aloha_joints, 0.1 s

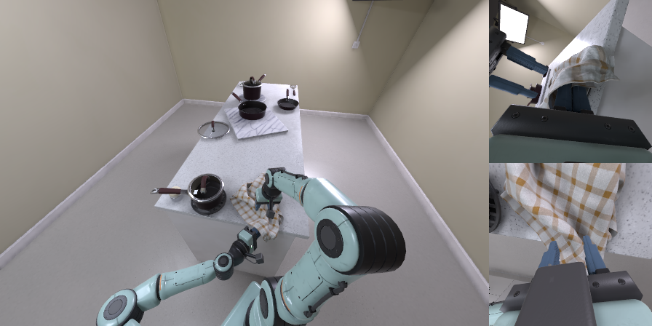R joints 40 -17 0 128 -9 44 6, 202 -397 997, 17 -1 -99, -67 -74 -10, 44. L joints 1 93 61 120 -1 -30 7, 163 -353 944, -2 -99 -14, -24 14 -96, 6. Torso joints 332. Camera 10 -61 1623, 48 -54 -69, -75 -67 0
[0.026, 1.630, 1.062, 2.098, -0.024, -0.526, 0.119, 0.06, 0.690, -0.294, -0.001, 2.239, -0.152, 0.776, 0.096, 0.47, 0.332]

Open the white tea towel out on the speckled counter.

[0.026, 1.630, 1.062, 2.098, -0.024, -0.526, 0.119, 0.00, 0.694, -0.236, -0.009, 2.298, -0.187, 0.646, 0.079, 0.47, 0.332]
